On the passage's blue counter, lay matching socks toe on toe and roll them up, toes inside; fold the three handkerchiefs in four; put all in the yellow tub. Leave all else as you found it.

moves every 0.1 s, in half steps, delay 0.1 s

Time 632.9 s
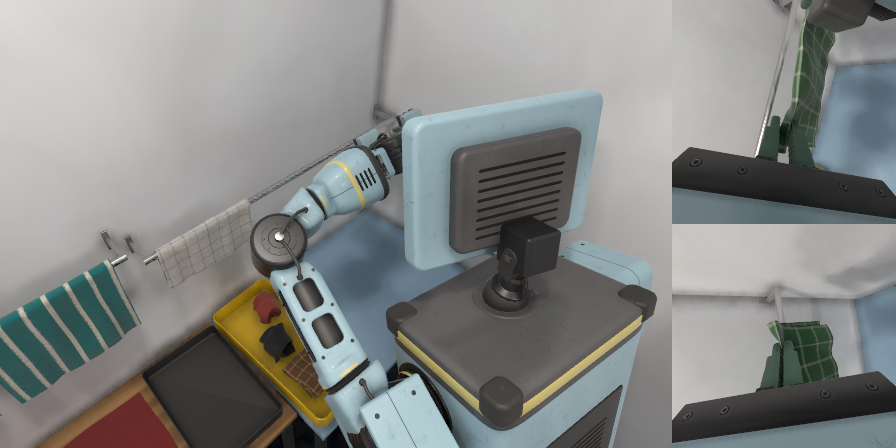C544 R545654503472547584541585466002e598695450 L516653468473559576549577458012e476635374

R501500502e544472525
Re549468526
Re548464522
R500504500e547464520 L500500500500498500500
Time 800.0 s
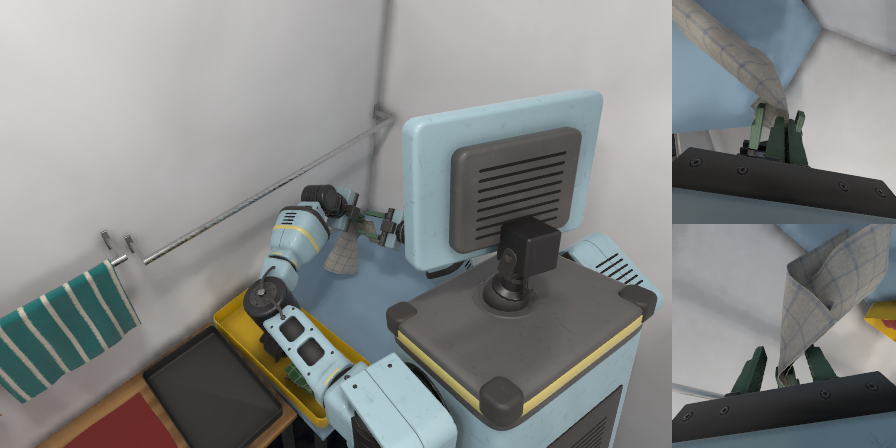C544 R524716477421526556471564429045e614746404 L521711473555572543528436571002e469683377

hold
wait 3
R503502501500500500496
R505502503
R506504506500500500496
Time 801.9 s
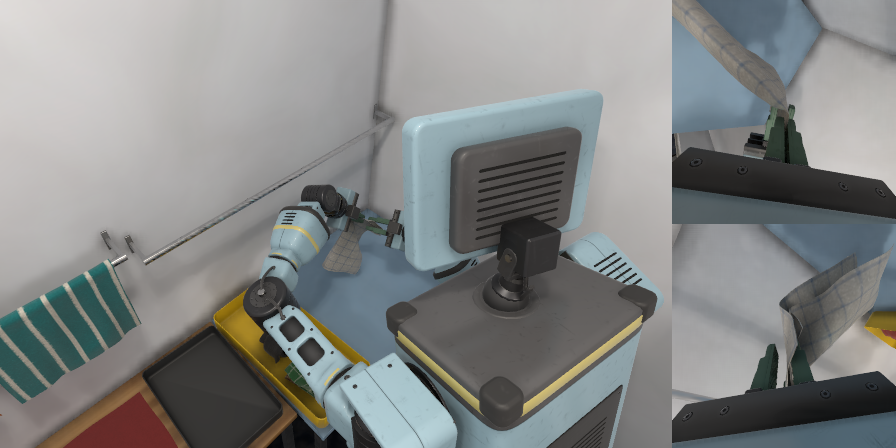C544 R530721481421526556471565429017e621747405 L521711473555572543528436571002e469683377

R508506504
hold
R503502501
hold
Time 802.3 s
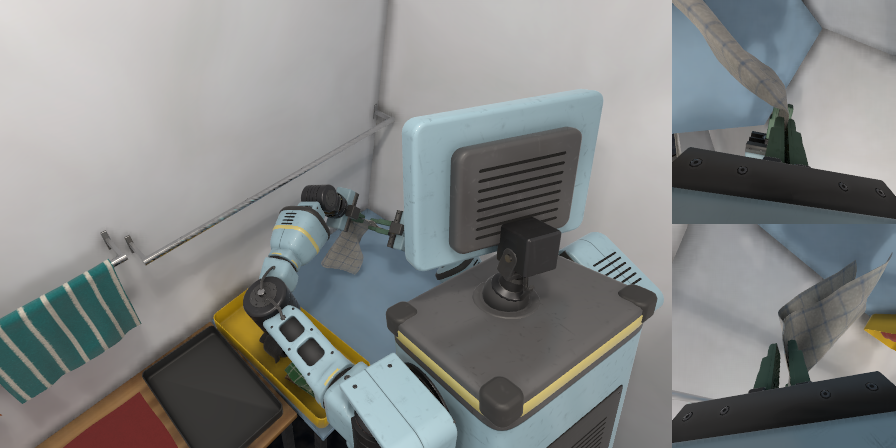C544 R531722482421526556471565429012e623747405 L521711473555572543528436571002e469683377

hold
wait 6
R504500492503498495500 L501502491503500495500
R508498487505498490500 L502502482505498490500e475514477
R509498482506498487500 L501502478506496485500
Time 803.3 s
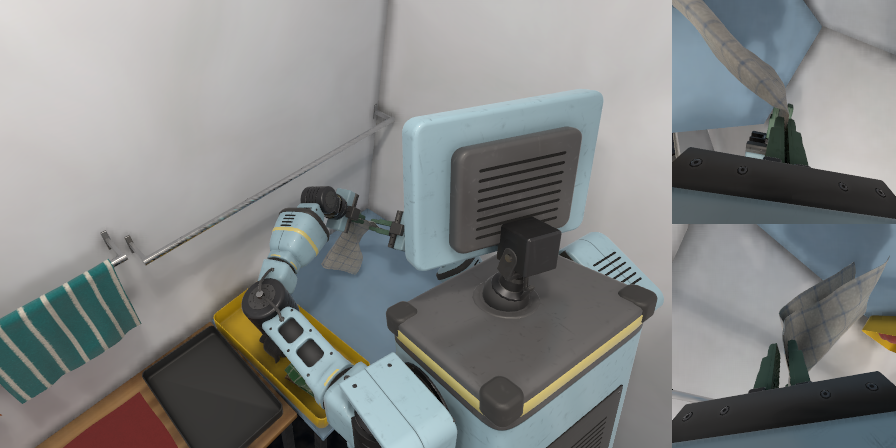C544 R532723481422528556474566430012e624747405 L521712472556570544527434571002e469684376

R506496481506496485500 L501500478506496485500
R505498484506496485500e501498504 L503502478506498485500
R506496485506496487500 L504502480506498485500
R507498483506496487500 L504504480506498485500
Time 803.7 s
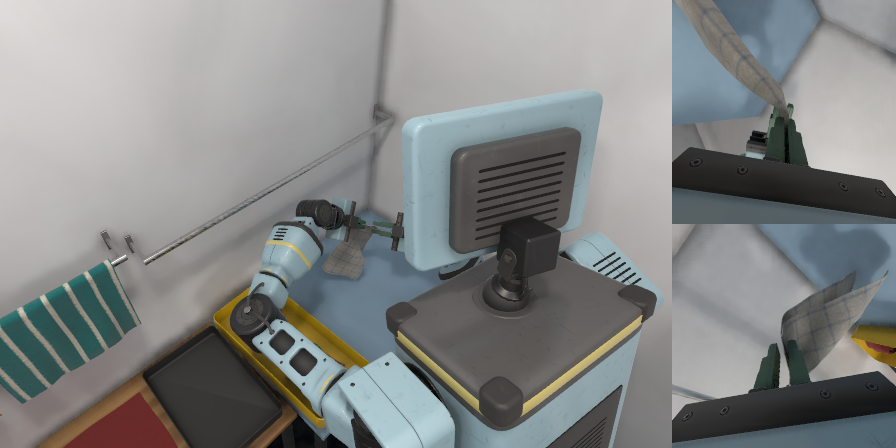C544 R533722477423533555482572432012e625747406 L522712467562562549518429568002e463688370

R506496481506498485500 L503502478508496485500
R504496482506498485500 L503502478508496485500
R505494484506496485500 L501502478506498485500
R505496484506496485500 L502504480506498487500
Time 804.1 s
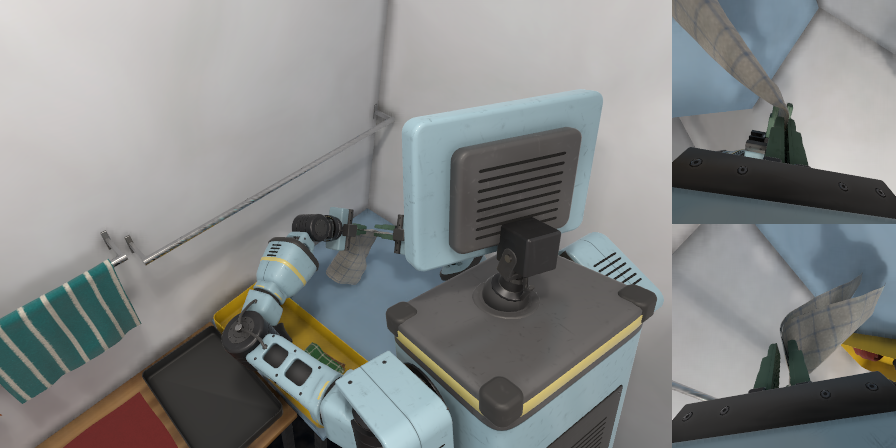C544 R535721473426538555491576435012e626747407 L522712463567552553508424565002e460695363

R507496483506496487500 L504502480506496487500
R507498483506498487500 L504502480506496485500
R504496482506498485500 L503502478506498485500
R502496482506496485500 L501504478506498485500
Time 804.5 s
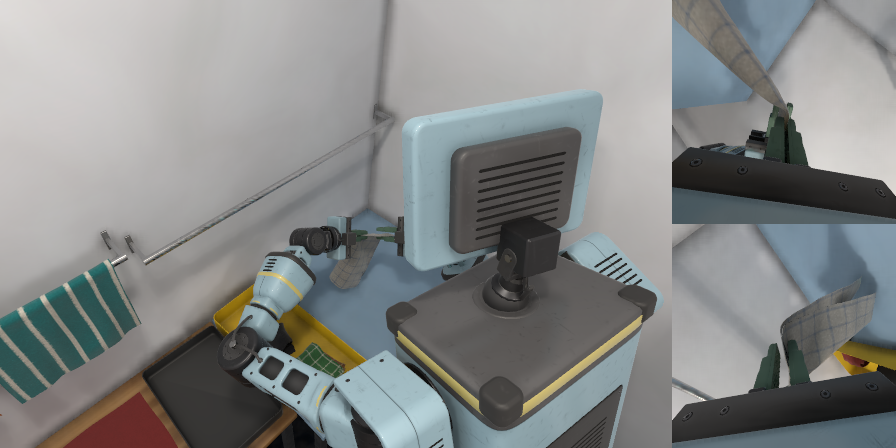C544 R536720470429543555500579439012e627746409 L523713458570543557499421561002e457700357

R504496482506496487500 L502502480508498485500
R504496482506496487500 L504502480506496485500
R505496484506498487500 L504502480506496487500
R503498490503498490500 L502500487504498492500
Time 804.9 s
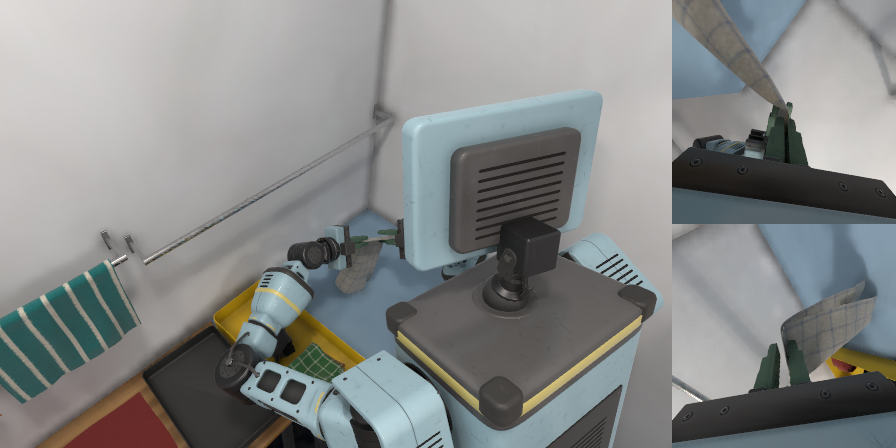C544 R537719466432548556510581443012e627745412 L524713454573533560489419558002e456706351

hold
hold
hold
hold
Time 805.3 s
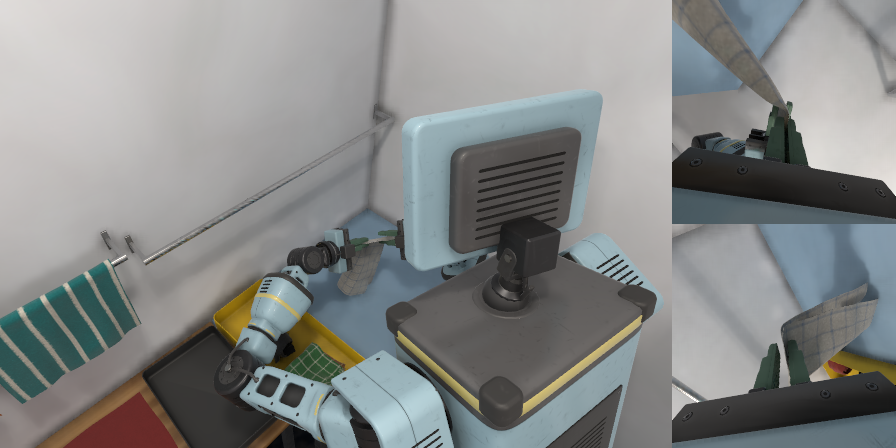C544 R537719465433549556513581443012e626744413 L524714453573531561487419557002e456708348

L500500500
hold
hold
hold
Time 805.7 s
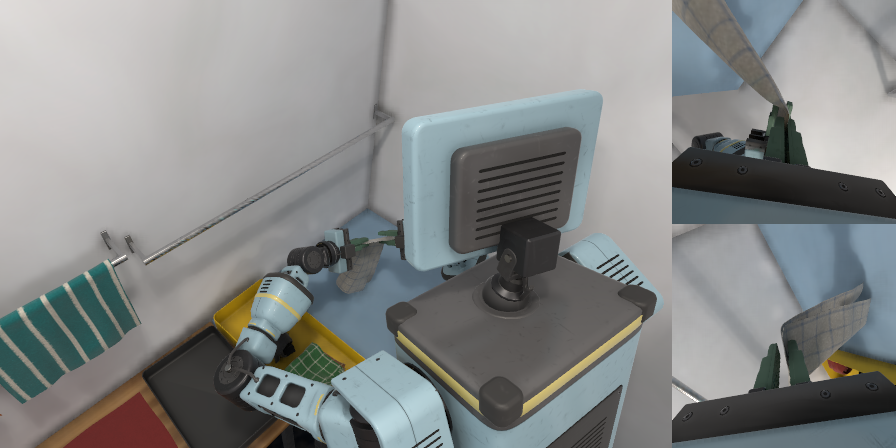C544 R537719465433549556513581443012e626744413 L524714453573531561487419557002e456708348

hold
hold
hold
hold
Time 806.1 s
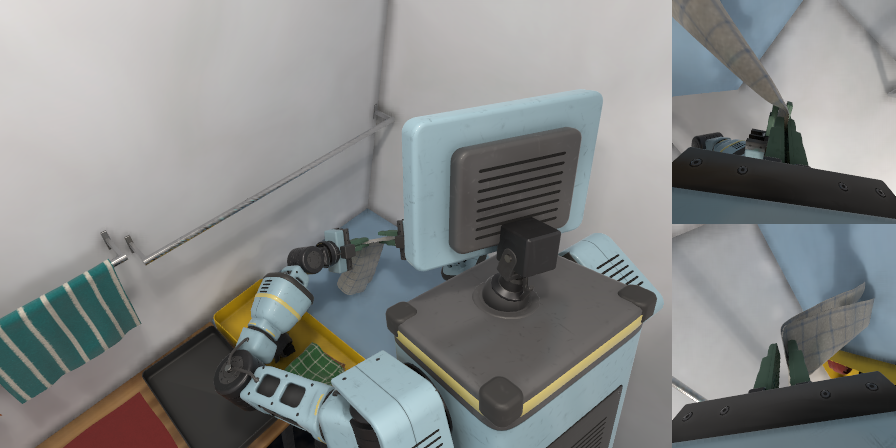C544 R537719465433549556513581443012e626744413 L524714453573531561487419557002e456708349

L500500500500500500509
hold
hold
hold
hold
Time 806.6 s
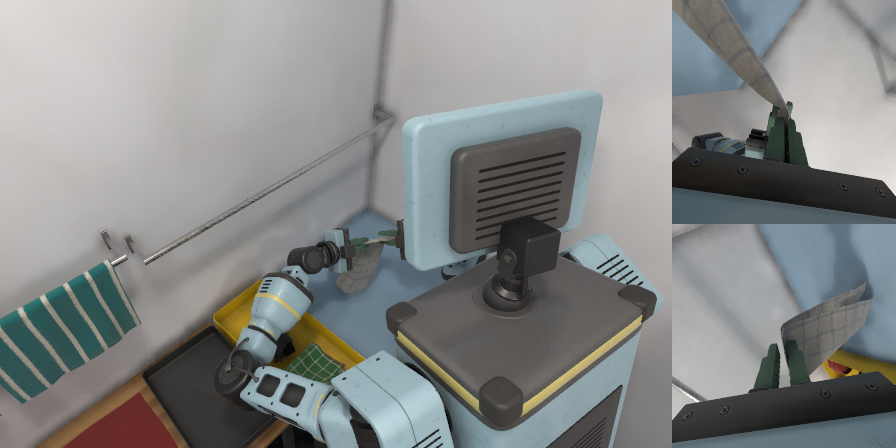C544 R537719465433549556513581443012e626744413 L524714453573531561487419557002e456708349

hold
hold
hold
hold
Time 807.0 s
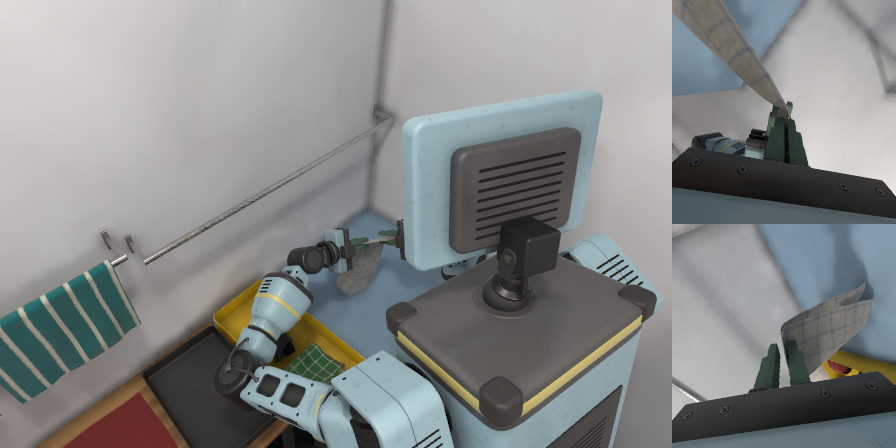C544 R537719465433549556513581443012e626744413 L524714453573531561487419557002e456708349

hold
hold
hold
hold
hold
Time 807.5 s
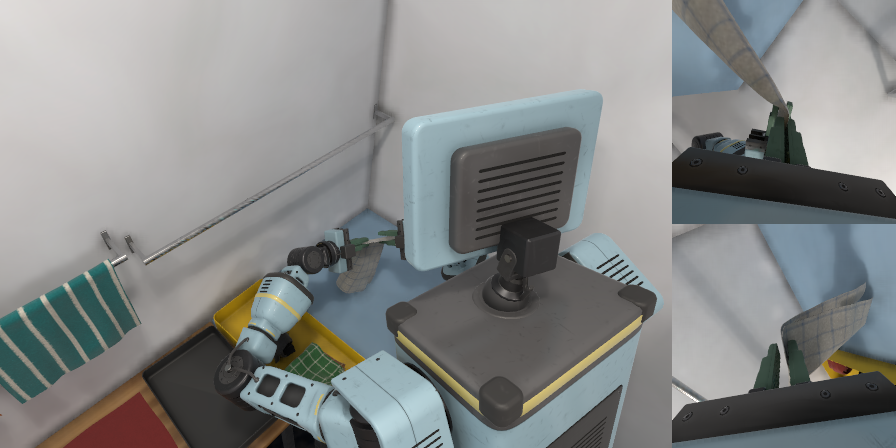C544 R537719465433549556513581443012e626744413 L524714453573531561487419557002e456708349

hold
R501498497
R503496497
R506494494
R508494493
R510494492
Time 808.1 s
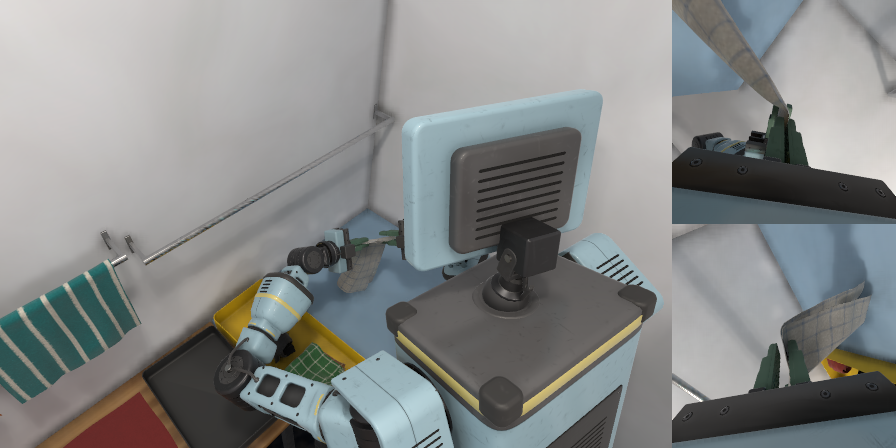C544 R538718464433549556513581443012e627744413 L524714453573531561487419557002e456708349

R512492492
R511492490
R509492490
R508494493
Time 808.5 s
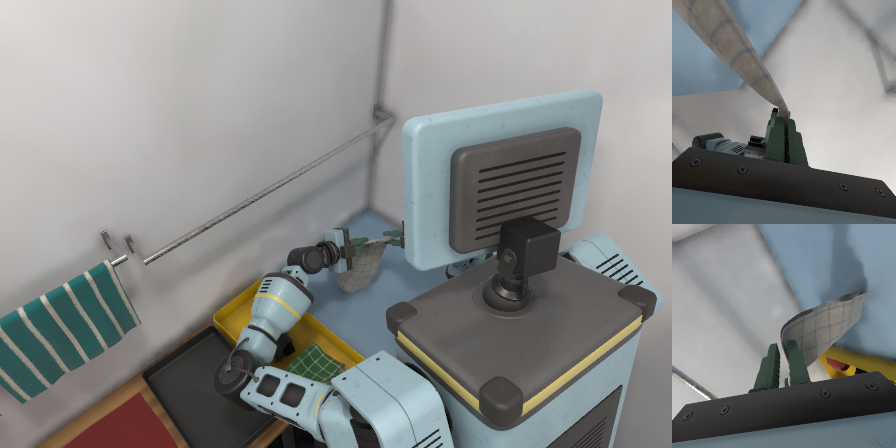C544 R540717462433549556513581443012e628744413 L524714453573531561487419557002e456708349

R508494493e500504494
R506496494
R505496496
hold
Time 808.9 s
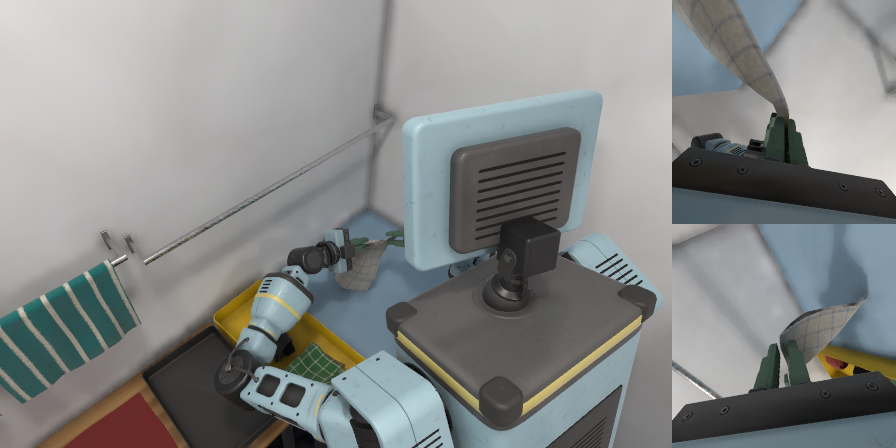C544 R542716461433549556513581443012e628745412 L524714453573531561487419557002e456708349

hold
hold
hold
hold
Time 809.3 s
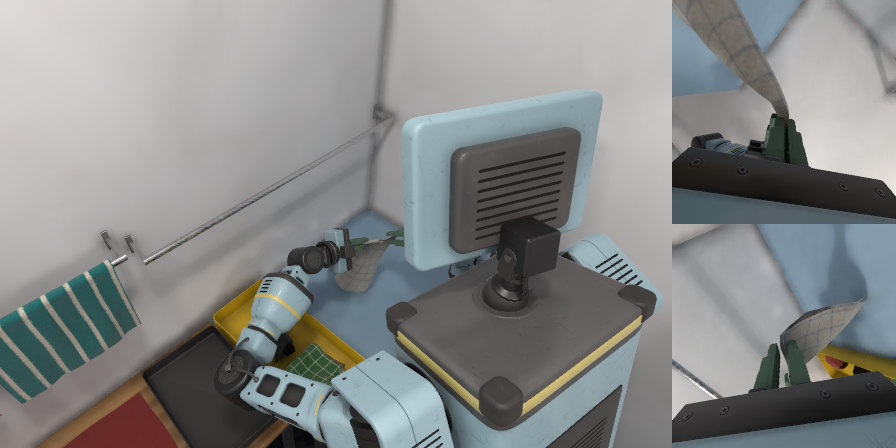C544 R542715461433549556513581443012e628745412 L524714453573531561487419557002e456708349

hold
hold
hold
hold
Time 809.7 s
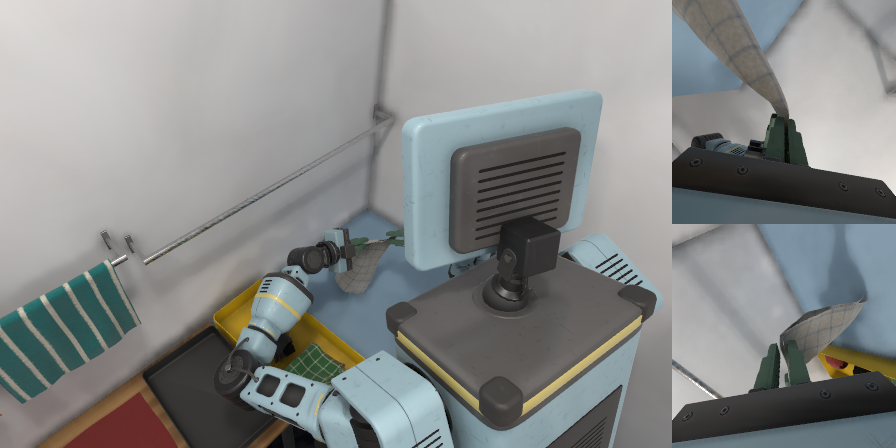C544 R542715461433549556513581443012e628745412 L524714453573531561487419557002e456708349

hold
hold
hold
R499502498500500500496 L500500500500500500504
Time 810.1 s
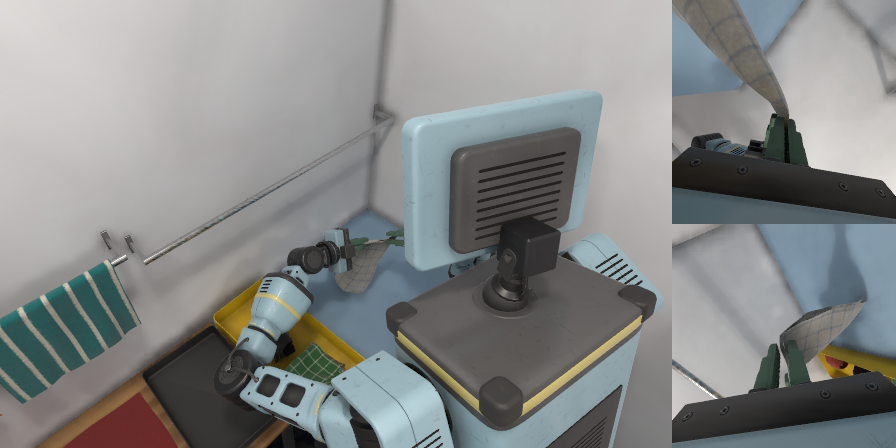C544 R542715461433549556513581443012e628745412 L524714453573531561487419557002e456708349

R501504497
R501504497500500500497
R499504498
R499504498500500500497
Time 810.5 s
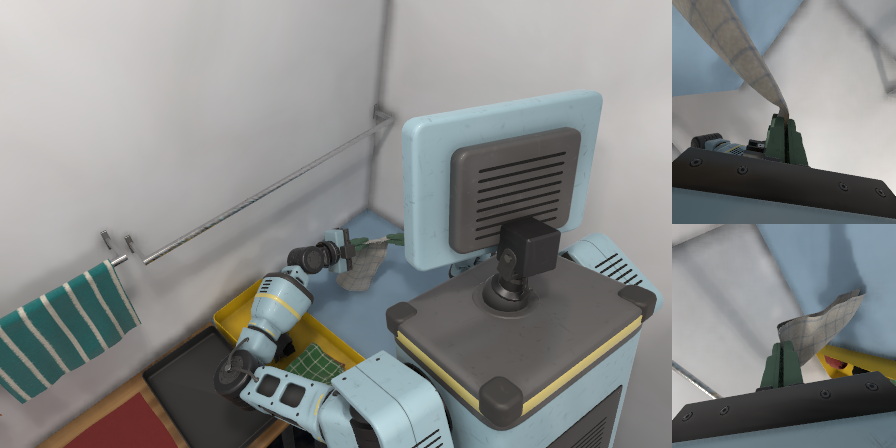C544 R542716460433549556513581443002e629745411 L524714453573531561487419557002e456708349

hold
hold
R500500500500500500504
hold
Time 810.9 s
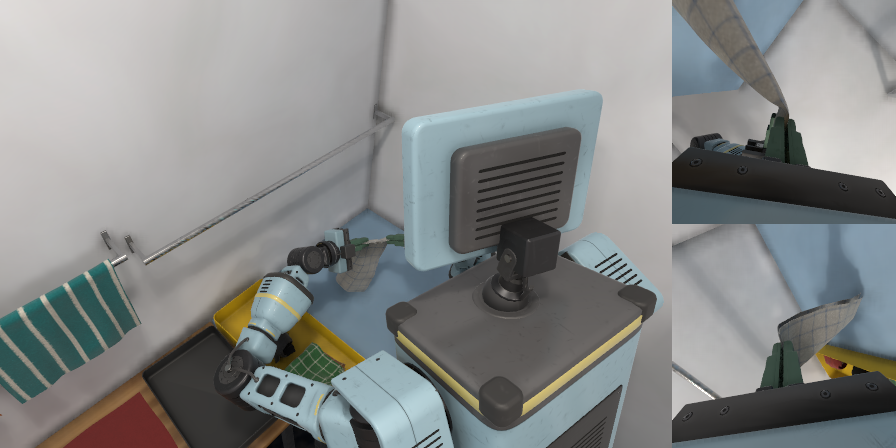C544 R542717460433549556513581443002e629745411 L524714453573531561487419557002e456708349

hold
hold
hold
hold
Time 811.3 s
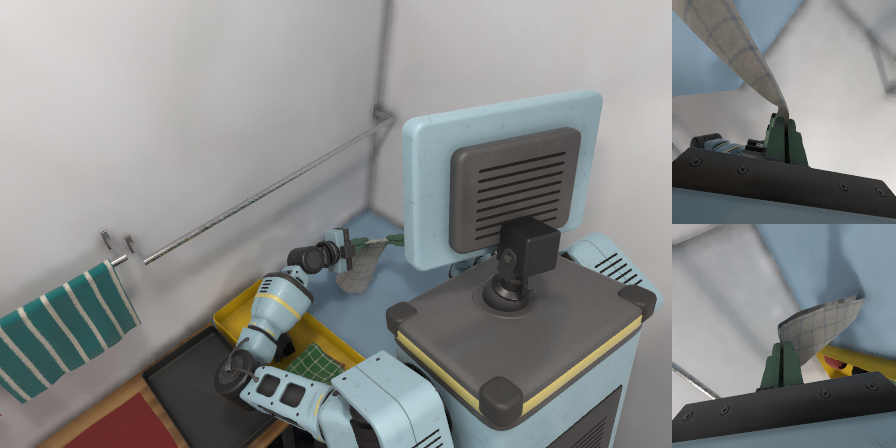C544 R542717460433549556513581443002e629745411 L524714453573531561487419557002e456708349

hold
hold
hold
hold
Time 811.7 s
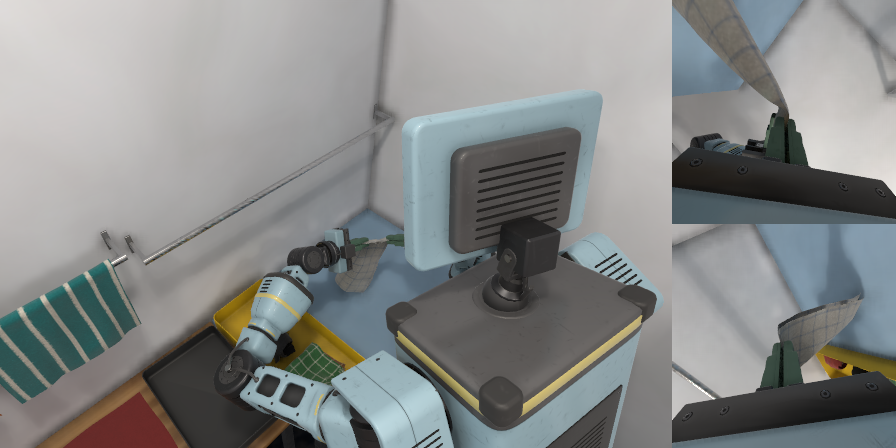C544 R542717460433549556513581443002e629745411 L524714453573531561487419557002e456708349

hold
hold
hold
hold
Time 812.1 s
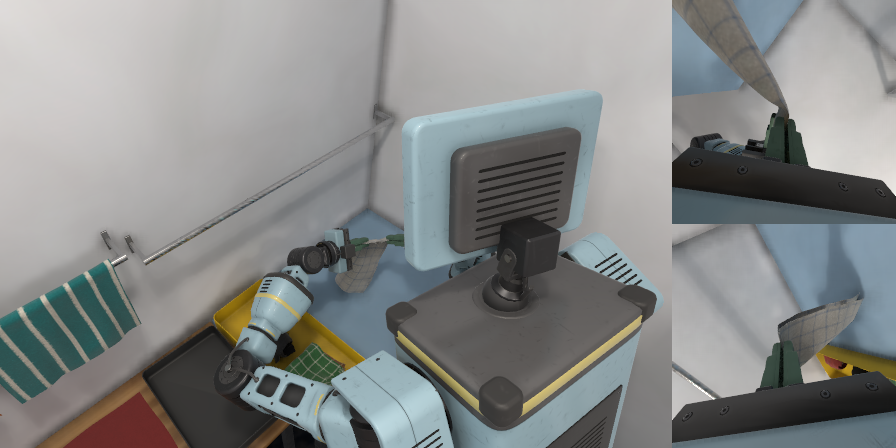C544 R542717460433549556513581443002e629745411 L524714453573531561487419557002e456708349

hold
R499498496503496495500 L500500494499500498500
R497496491505494490500 L500502487498500494500
R496494489506492487500 L499502485498500494500
R496494489504492488500 L499502485500500494500
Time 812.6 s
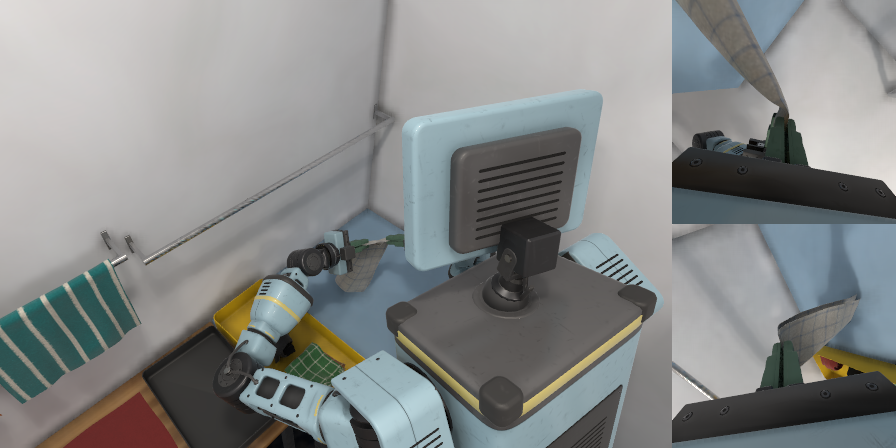C544 R542716459434551555517582445002e628744413 L524714452574530561486419557002e456709347

R497494491505492490500 L501502485498500494500
R497494491505492490500 L501502485498500494500e493498485
R496494489506492487500 L501502485499500496500e493498485
R496494489506494487500 L499502485499500496500
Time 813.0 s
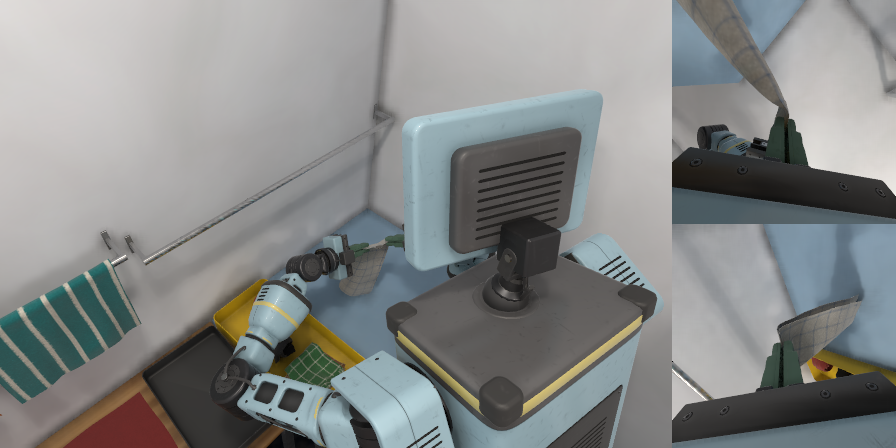C544 R541714457435554553528582450002e627742417 L524714448575527561482421558002e455709344

R497496491504494488500 L499502485498498494500
R497494491504492488500 L499500485498498494500
R496494489504492488500 L501502485498500494500
R496494489504492488500 L501502485498500494500
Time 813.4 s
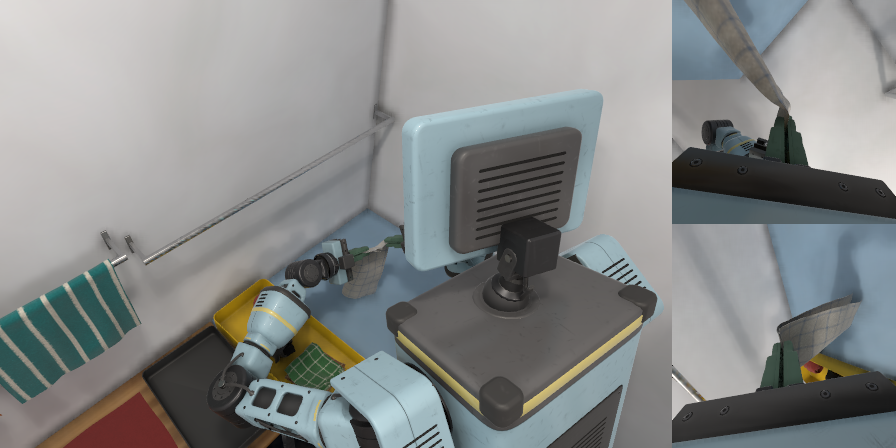C544 R540714455437558552537581454002e625740420 L524715445575526561479422559002e454710341

R496494489504492488500 L499502485498500494500
R497494491505492490500 L500502487498500494500
R498496494 L501500491
R499498498501498497500
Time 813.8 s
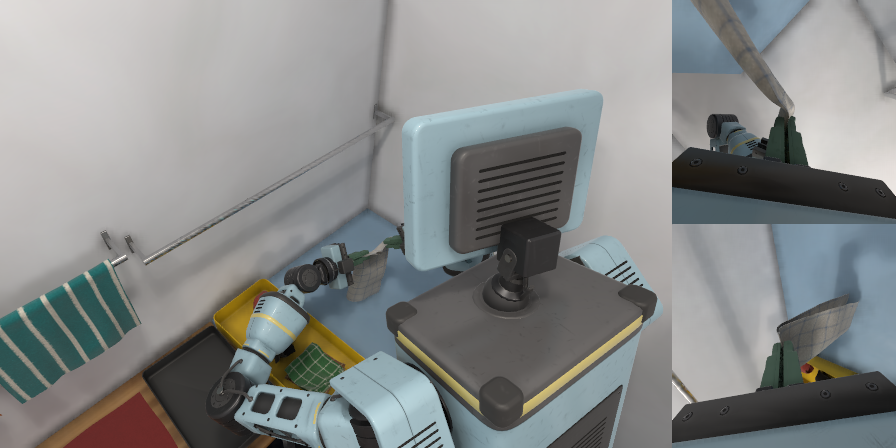C544 R539712452439561551547579460002e622738424 L524715442576523560476424560002e454712338

L500500500
hold
hold
hold
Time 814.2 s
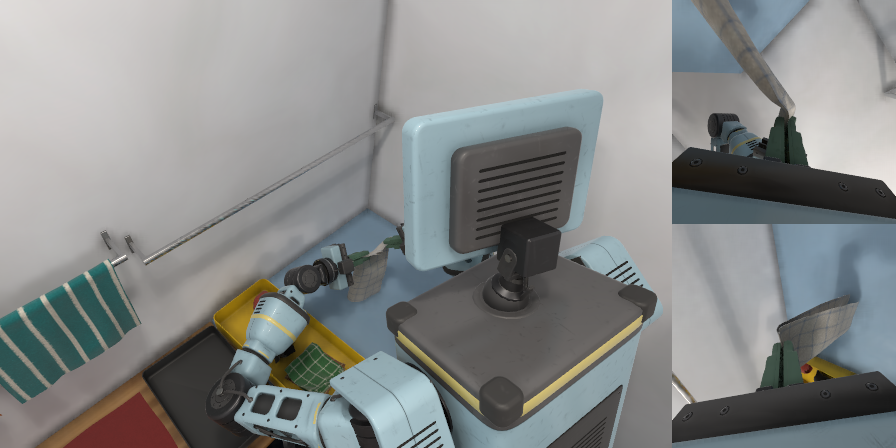C544 R539712452440562551547579460002e622737425 L524715442576523560476424560002e454712338

hold
hold
hold
hold
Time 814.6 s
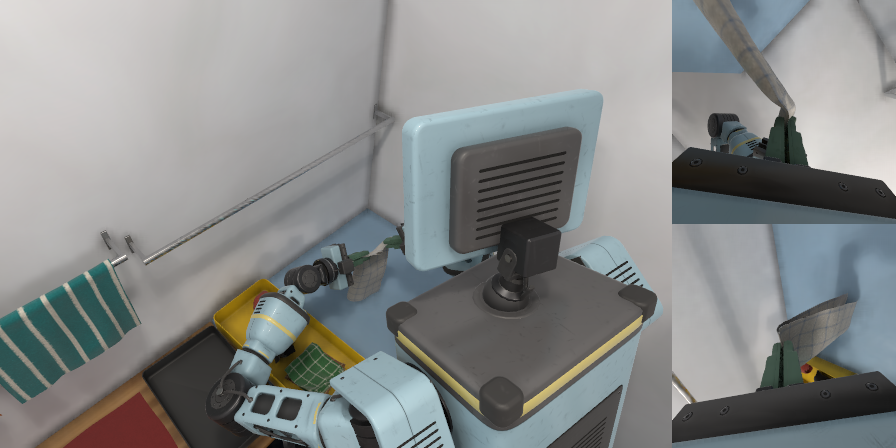C544 R539712452440562551547579460002e622737425 L524715442576523560476424560002e454712338

hold
hold
L498498501505494496509
L496498501508488493500
L496498499508484493500
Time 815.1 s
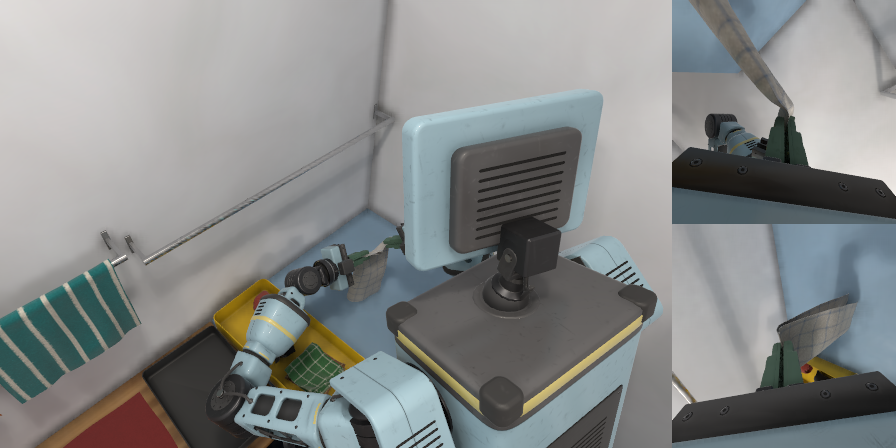C544 R539712452439562551547579460002e622737425 L524715442575521563473423558002e454712337

L496496499508484493500
L496498499509484490500
L496500499508486491500
L496500499504490494500
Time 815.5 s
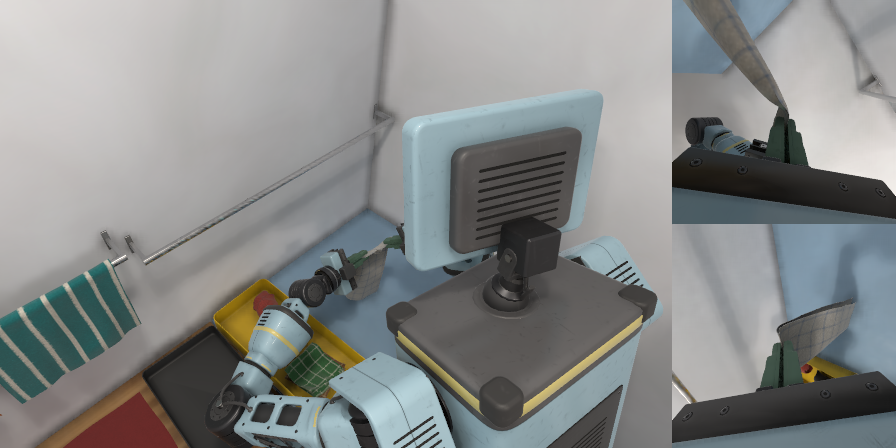C544 R539712452439562551547579460002e622737425 L523714442569513571463422550002e454715333

hold
L497502499
L495500497
L494500496
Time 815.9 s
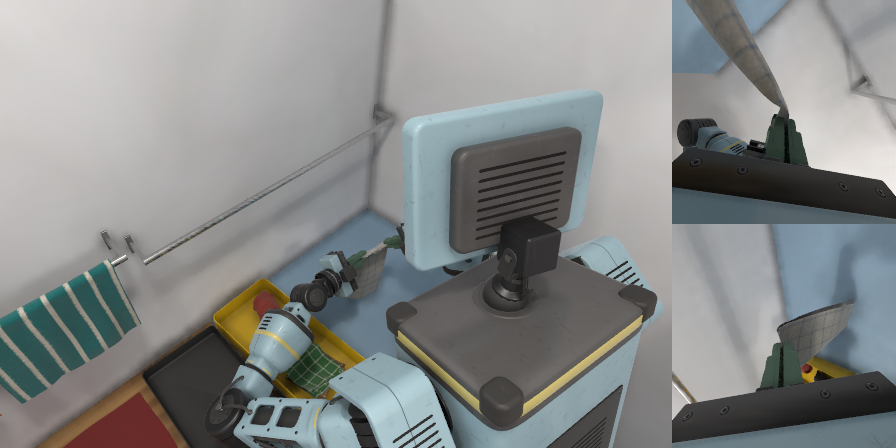C544 R539712452440562551547579460002e622737425 L522714442566510575459422547002e454716331

L494502496
L495502497
L495500497
hold
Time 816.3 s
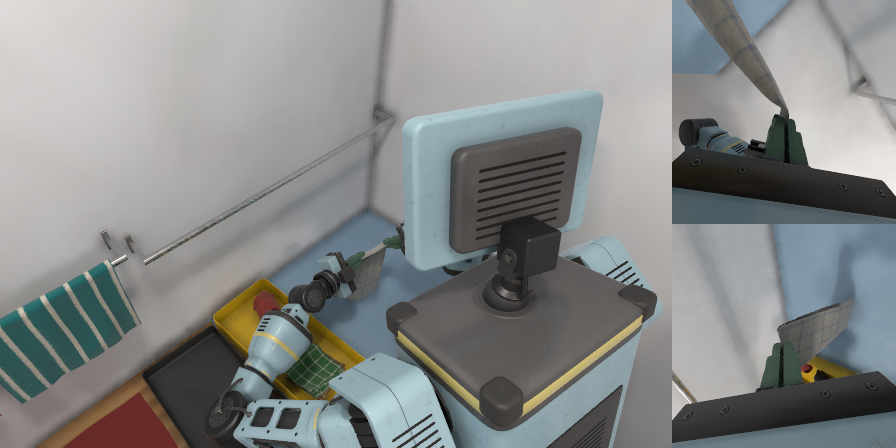C544 R539712452439561550547579461002e622737424 L521715441566510574459422547002e454716330

hold
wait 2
R500512506 L496508501500502500500
R497522510 L494518506498504501500
R496526512499500498500 L494524508496502501500
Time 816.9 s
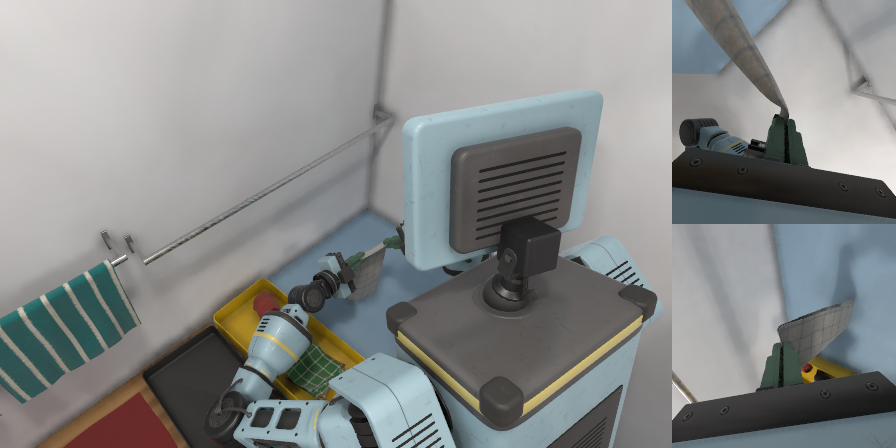C544 R538713452439561550547579461002e622737424 L521715441566510574460422547002e454716330

R496522514499500496500 L494522508496502501500
R494522515 L492522509496504501500
R494524513499500498500 L493522511496504501500
R494524513499500498500 L493522511496502501500
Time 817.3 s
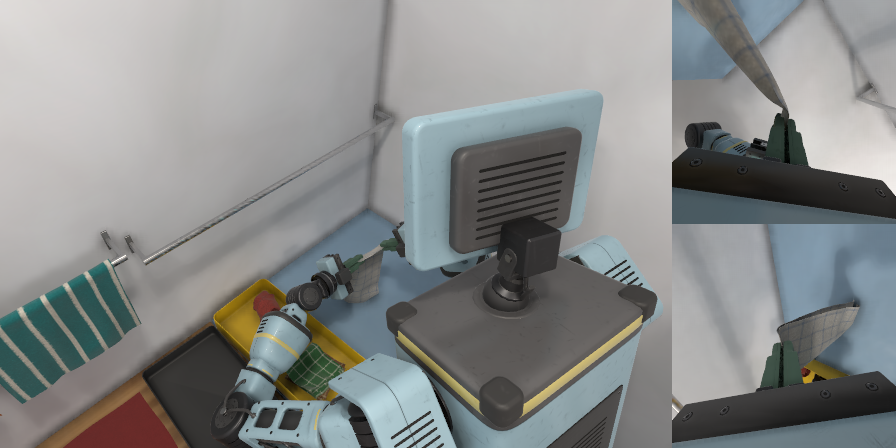C544 R537718454440563549548578460002e624738423 L520720443568513572461423550002e456719331

R494522513 L493522511496502501500
R492522513499500498500 L491520511496504501500
R490522514499498498500e498504494 L491520511497504503500
R489520512499498496500 L491520511495504504500
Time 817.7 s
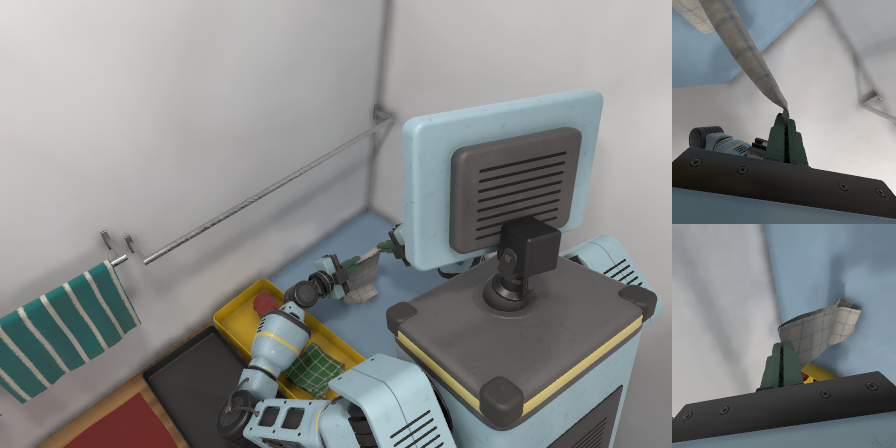C544 R535722457440564549549577460002e625739423 L518725445569516570463424553002e459721333

R489520512497500497500 L489520512494506506500
R487518513497500497500 L488520515494508508500
R488520515497500497500 L489520517492508509500
R488520515499500496500 L491520516492506507500
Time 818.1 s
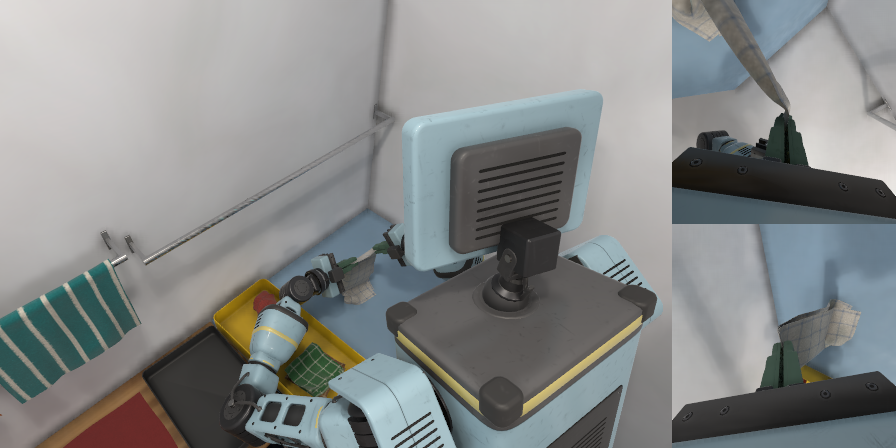C544 R533727460441566547551575458002e624739422 L516729448572521566469424558002e459720337

R487520513497500497500 L488518515492506507500
R486518513497500497500 L486518515494508508500
R484516516497500497500 L487518517494508508500
R486518515498500494500 L487518517492508509500
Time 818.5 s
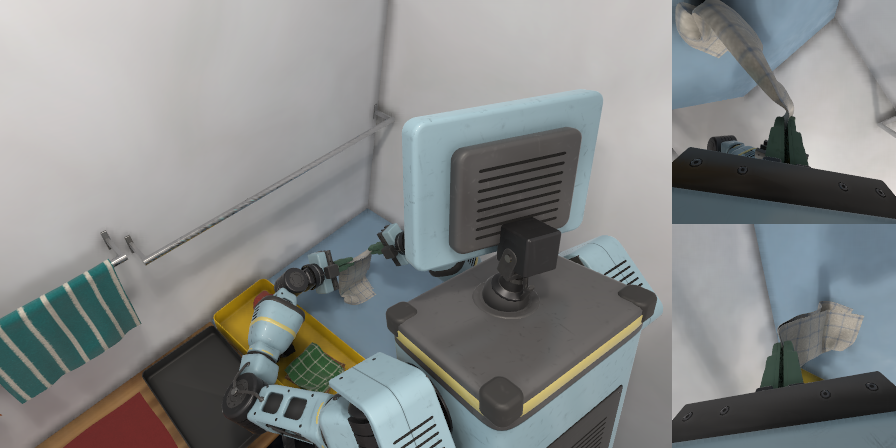C544 R531731463443568546553573457002e622738423 L514733451573528562475426563002e460718342

R488516515499500496500 L488516515492506507500
R492510509 L492510509
hold
hold
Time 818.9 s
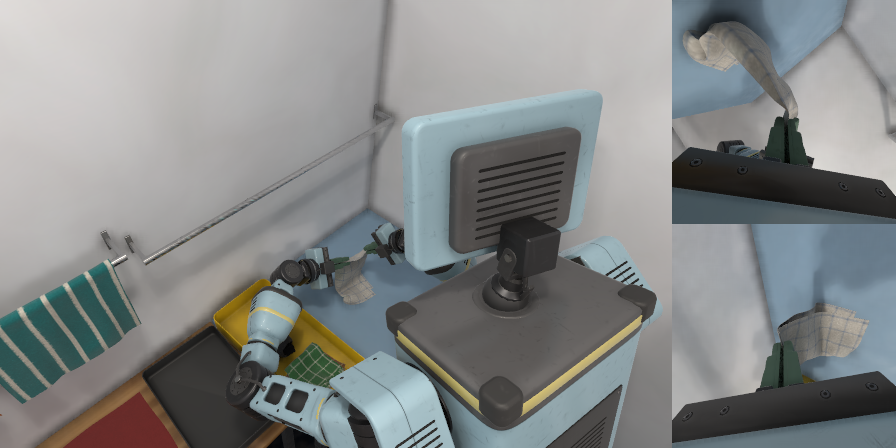C544 R528734466445570545555571456002e620738424 L511737454575535556482428568002e461717347

hold
hold
R500500500499500498500
hold
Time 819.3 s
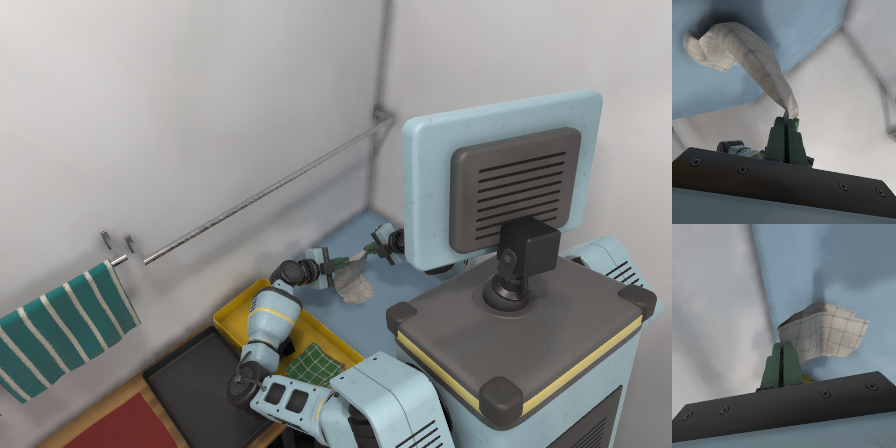C544 R528734466445570545555571456002e620738424 L511737454575535557482428568002e461717347

hold
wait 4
R508488493501500502500 L506486492503498497500e490496491
R514474485 L513474483506496494500
R516468480501500504500 L514470480506494494500
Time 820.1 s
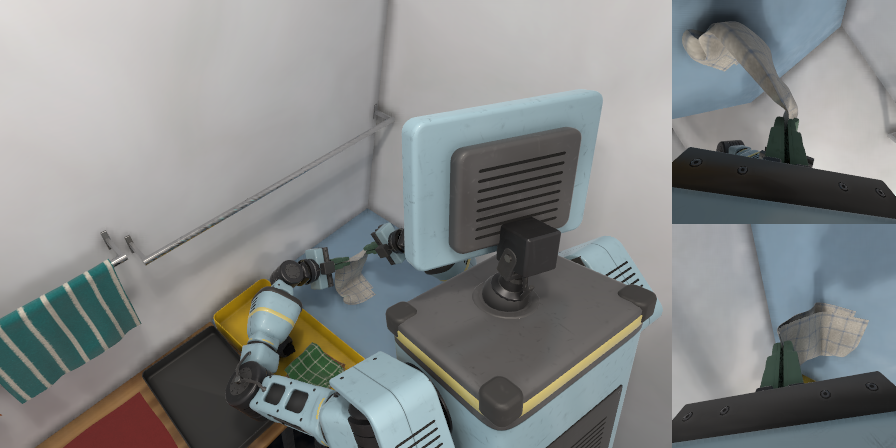C544 R528733465445570545555571456002e620738424 L512736454575534557481428567002e461716346

R517470482 L514472480506492494500
R518474483503500501500 L513472481506492494500
R515474482503500501500 L515472482508494491500
R513474483503500503500 L513472483508494491500
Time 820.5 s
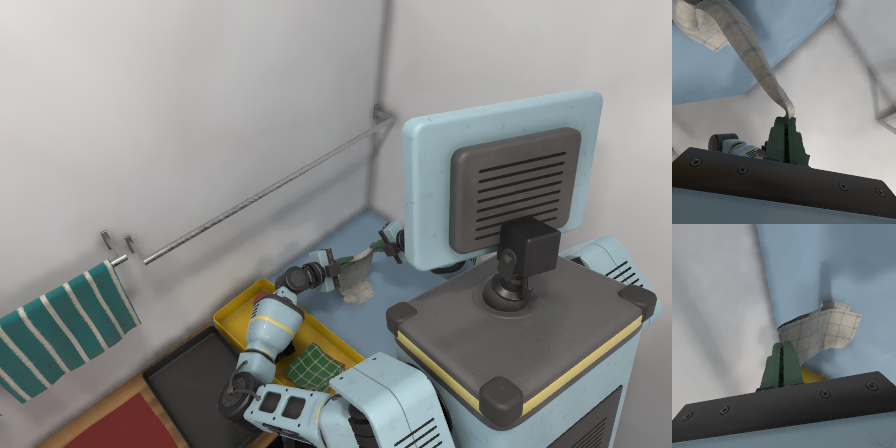C544 R532727461443568546553573457002e622737424 L515729450573528563475426562002e458717340

R514474485 L513474483506494492500
R514476485501500502500 L511474483507494496500
R512476485501500502500 L511476483505496496500
R513476487503500501500 L511478483505496496500
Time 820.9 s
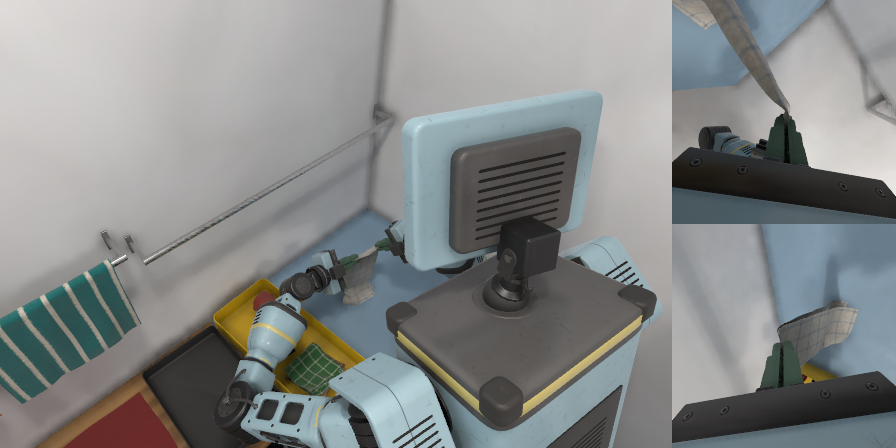C544 R535721458442567547552575458002e622737425 L518724446571520567468424557002e457718336

R513476487503500501500 L509478484506496498500
R511478488e495500497 L510478486506496498500
R511480490501500502500e493500498 L508478487506496498500
R511480490 L508480487506494498500
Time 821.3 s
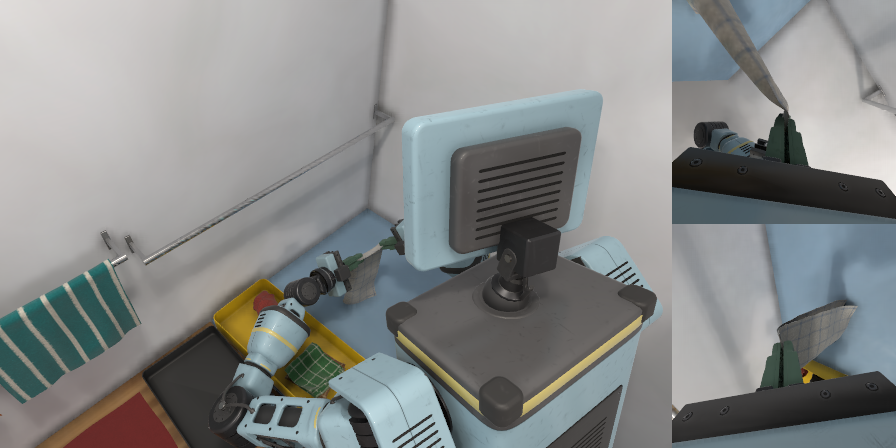C544 R537716455441565547551576459002e622737425 L520719443569516570465423553002e455717333

R511482490503502501500 L508482487506496498500
L503486490504498499500
L501496496
R501500502
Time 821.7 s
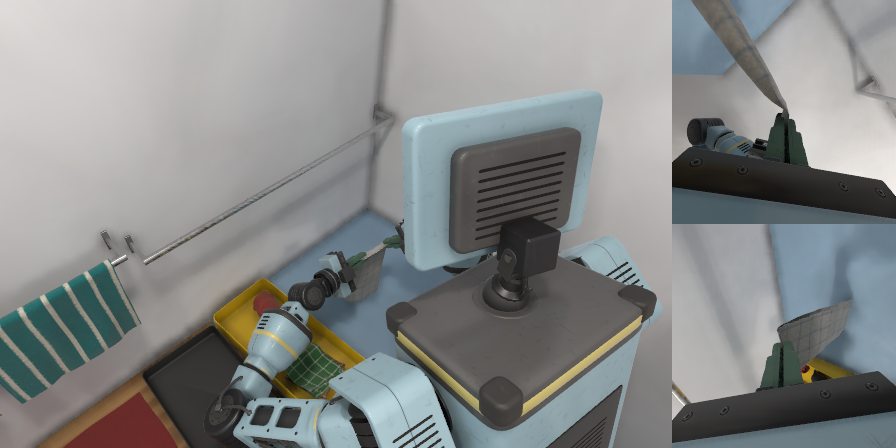C544 R539712452440564548549577460002e621737425 L522715440568513573463421549002e453715331

hold
hold
hold
hold
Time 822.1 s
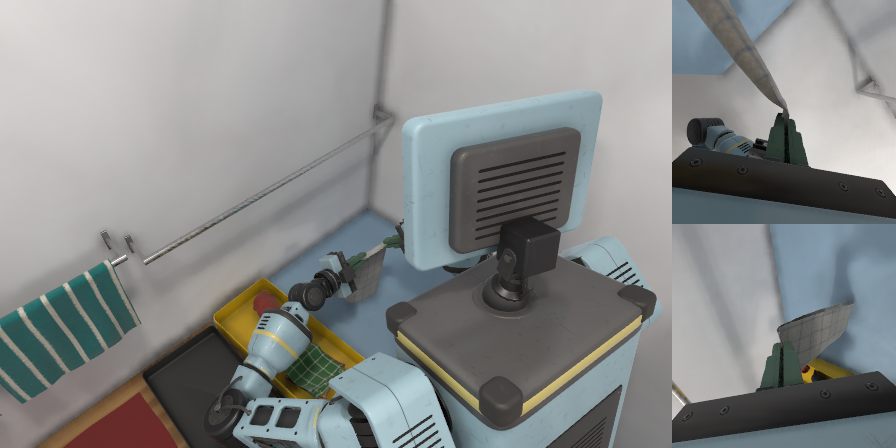C544 R539712452440564548550577460002e621737426 L522715440567513573462421549002e453715331

hold
hold
hold
hold
